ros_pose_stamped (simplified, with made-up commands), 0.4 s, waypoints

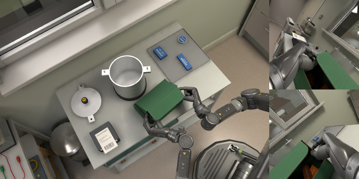R 553 -101 119, 96 20 -19, 22 -97 11, 0, tips 13 38 124, 17 53 126, 6 45 62, -11 43 56, -22 42 51. L 604 103 119, 87 -46 -19, -49 -87 -11, 0, tips 14 -39 124, 24 -53 124, 5 -51 124, -10 -43 56, -22 -42 51. Base. Camera 366 349 1294, 30 -26 -92, -81 -58 -10
right_pose: {position: {x: 0.5529, y: -0.1012, z: 0.1185}, orientation: {x: -0.762, y: -0.121, z: -0.636, w: 0.028}}
right_gripper: {position: 0.0000}
right_thumb: {thumb_x: 0.0128, thumb_y: 0.0377, thumb_z: 0.1242}
right_index: {index_x: 0.0169, index_y: 0.0525, index_z: 0.1256}
right_middle: {middle_x: 0.0064, middle_y: 0.0449, middle_z: 0.0625}
right_ring: {ring_x: -0.0105, ring_y: 0.0433, ring_z: 0.0557}
right_little: {little_x: -0.0220, little_y: 0.0421, little_z: 0.0510}
left_pose: {position: {x: 0.6044, y: 0.1031, z: 0.1191}, orientation: {x: 0.736, y: -0.227, z: 0.626, w: 0.122}}
left_gripper: {position: 0.0000}
left_thumb: {thumb_x: 0.0142, thumb_y: -0.0389, thumb_z: 0.1241}
left_index: {index_x: 0.0235, index_y: -0.0529, index_z: 0.1241}
left_middle: {middle_x: 0.0051, middle_y: -0.0512, middle_z: 0.1245}
left_ring: {ring_x: -0.0105, ring_y: -0.0434, ring_z: 0.0556}
left_little: {little_x: -0.0219, little_y: -0.0417, little_z: 0.0506}
base: {forward: 0.0000, left: 0.0000, turn_left: 0.000}

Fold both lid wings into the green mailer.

right_pose: {position: {x: 0.5493, y: -0.0995, z: 0.1061}, orientation: {x: -0.770, y: -0.129, z: -0.624, w: 0.036}}
right_gripper: {position: 0.0001}
right_thumb: {thumb_x: 0.0185, thumb_y: 0.0622, thumb_z: 0.1136}
right_index: {index_x: 0.0214, index_y: 0.0270, index_z: 0.1126}
right_middle: {middle_x: 0.0064, middle_y: 0.0450, middle_z: 0.0624}
right_ring: {ring_x: -0.0102, ring_y: 0.0428, ring_z: 0.0559}
right_little: {little_x: -0.0214, little_y: 0.0417, little_z: 0.0513}
left_pose: {position: {x: 0.6039, y: 0.1065, z: 0.1073}, orientation: {x: 0.742, y: -0.232, z: 0.618, w: 0.122}}
left_gripper: {position: 0.0003}
left_thumb: {thumb_x: 0.0176, thumb_y: -0.0629, thumb_z: 0.1132}
left_index: {index_x: 0.0205, index_y: -0.0400, index_z: 0.1186}
left_middle: {middle_x: 0.0051, middle_y: -0.0435, middle_z: 0.1200}
left_ring: {ring_x: -0.0102, ring_y: -0.0428, ring_z: 0.0557}
left_little: {little_x: -0.0215, little_y: -0.0417, little_z: 0.0505}
base: {forward: 0.0001, left: 0.0003, turn_left: 0.000}
